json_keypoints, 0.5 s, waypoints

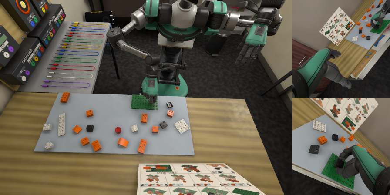R 624 -134 60, 1 -1 -100, 100 8 1, 26, tips 15 26 124, 24 67 125, 6 67 125, -10 41 57, -21 41 52. L 458 261 291, 0 0 -100, -97 26 0, 96, tips 15 12 123, 21 -106 124, 4 -106 125, -13 -107 122, -28 -104 102. Base. Camera 1043 -139 739, -52 -4 -85, -12 99 3
{"right": {"points": [622.9, -133.0, 179.8, 600.7, -136.0, 59.7, 646.6, -132.5, 59.9], "thumb": [15.4, 26.0, 124.2], "index": [23.6, 67.0, 125.5], "middle": [6.5, 67.2, 125.0], "ring": [-10.2, 41.3, 56.9], "little": [-21.4, 40.5, 51.7]}, "left": {"points": [458.5, 260.8, 411.2, 402.3, 275.4, 291.2, 514.5, 245.8, 291.2], "thumb": [15.1, 12.0, 123.1], "index": [21.1, -105.7, 124.2], "middle": [4.0, -106.2, 125.3], "ring": [-12.5, -106.9, 121.6], "little": [-28.1, -104.4, 102.2]}, "base": [0.0, 0.0, 0.000]}

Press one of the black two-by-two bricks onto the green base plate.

{"right": {"points": [623.5, -133.6, 171.4, 608.6, -136.5, 51.3, 639.8, -134.0, 51.4], "thumb": [17.3, 48.7, 117.3], "index": [22.7, 54.5, 121.5], "middle": [5.5, 55.8, 121.0], "ring": [-10.4, 41.5, 56.7], "little": [-21.0, 40.5, 51.6]}, "left": {"points": [458.5, 260.8, 411.2, 402.3, 275.4, 291.2, 514.4, 245.8, 291.2]}}
